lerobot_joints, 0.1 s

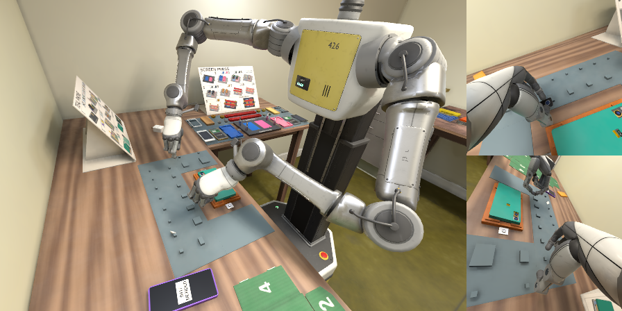R joints 76 69 -122 105 -11 2 86, 546 -238 52, 0 0 -100, 50 87 0, 31, tips 14 18 123, 17 84 124, 7 47 80, -11 44 72. L joints 27 33 -60 117 4 -71 85, 550 37 47, 5 -34 -94, -100 -3 -5, 4, tips 17 -36 122, 19 -66 124, 7 -47 77, -11 -43 68. Torso joints 735. Base. Camera 744 495 528, -45 -71 -54, -86 50 7
{"right_j1.pos": 76.3, "right_j2.pos": 68.5, "right_j3.pos": -122.4, "right_j4.pos": 105.5, "right_j5.pos": -11.5, "right_j6.pos": 1.9, "right_j7.pos": 86.4, "right_grip.pos": 30, "right_thumb_x.pos": 14.3, "right_thumb_y.pos": 17.9, "right_thumb_z.pos": 122.8, "right_index_x.pos": 16.6, "right_index_y.pos": 83.7, "right_index_z.pos": 124.0, "right_middle_x.pos": 7.0, "right_middle_y.pos": 47.1, "right_middle_z.pos": 80.2, "right_ring_x.pos": -10.6, "right_ring_y.pos": 43.6, "right_ring_z.pos": 71.6, "left_j1.pos": 26.6, "left_j2.pos": 32.6, "left_j3.pos": -60.1, "left_j4.pos": 117.5, "left_j5.pos": 4.0, "left_j6.pos": -71.2, "left_j7.pos": 84.6, "left_grip.pos": 4, "left_thumb_x.pos": 17.3, "left_thumb_y.pos": -36.3, "left_thumb_z.pos": 122.1, "left_index_x.pos": 18.5, "left_index_y.pos": -66.3, "left_index_z.pos": 123.6, "left_middle_x.pos": 6.6, "left_middle_y.pos": -47.0, "left_middle_z.pos": 76.8, "left_ring_x.pos": -10.8, "left_ring_y.pos": -43.5, "left_ring_z.pos": 68.2, "t1.pos": 735.3, "forward.pos": 0.0, "left.pos": 0.0, "turn_left.pos": 0.0}

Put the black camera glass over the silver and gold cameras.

{"right_j1.pos": 76.3, "right_j2.pos": 68.6, "right_j3.pos": -122.3, "right_j4.pos": 105.4, "right_j5.pos": -11.4, "right_j6.pos": 2.0, "right_j7.pos": 86.3, "right_grip.pos": 30, "right_thumb_x.pos": 14.5, "right_thumb_y.pos": 17.6, "right_thumb_z.pos": 122.8, "right_index_x.pos": 16.6, "right_index_y.pos": 83.8, "right_index_z.pos": 124.0, "right_middle_x.pos": 7.0, "right_middle_y.pos": 47.1, "right_middle_z.pos": 80.3, "right_ring_x.pos": -10.6, "right_ring_y.pos": 43.6, "right_ring_z.pos": 71.7, "left_j1.pos": 29.6, "left_j2.pos": 24.5, "left_j3.pos": -65.1, "left_j4.pos": 116.1, "left_j5.pos": 0.4, "left_j6.pos": -82.4, "left_j7.pos": 87.1, "left_grip.pos": 1, "left_thumb_x.pos": 17.4, "left_thumb_y.pos": -38.0, "left_thumb_z.pos": 122.2, "left_index_x.pos": 18.3, "left_index_y.pos": -64.8, "left_index_z.pos": 123.4, "left_middle_x.pos": 6.5, "left_middle_y.pos": -47.0, "left_middle_z.pos": 76.7, "left_ring_x.pos": -10.8, "left_ring_y.pos": -43.5, "left_ring_z.pos": 68.1, "t1.pos": 735.1, "forward.pos": -0.1, "left.pos": 0.0, "turn_left.pos": 0.0}
